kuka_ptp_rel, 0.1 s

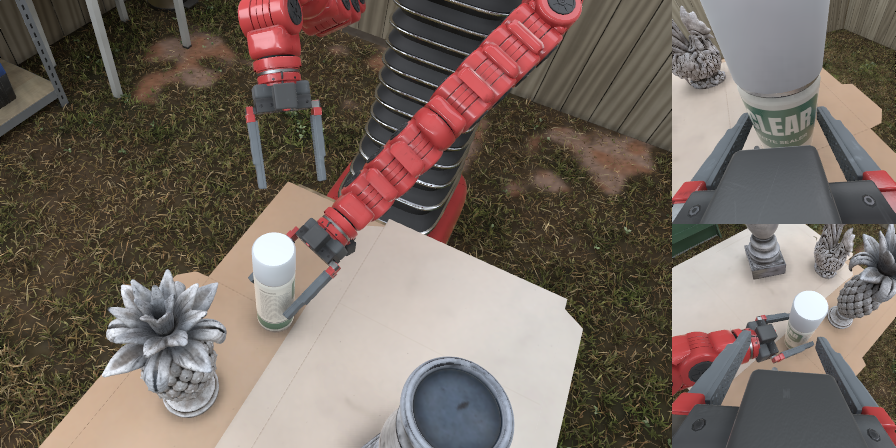R joints 25 17 -28 20 -12 -34 -37, 749 -3 985, 51 47 -72, 67 -74 0, 80. L joints 33 22 -24 -4 14 3 -33, 852 24 808, 87 -29 -40, -32 -95 -1, 80. Torso joints 639. Camera 1201 259 1544, -57 -23 -79, -46 88 8

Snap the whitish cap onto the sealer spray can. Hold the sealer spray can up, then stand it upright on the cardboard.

R: PTP_REL {A1 -0.05, A2 -0.03, A3 0.00, A4 0.02, A5 -0.06, A6 0.01, A7 -0.04}
L: PTP_REL {A1 3.66, A2 0.35, A3 -2.05, A4 -1.17, A5 -0.07, A6 0.99, A7 0.51}
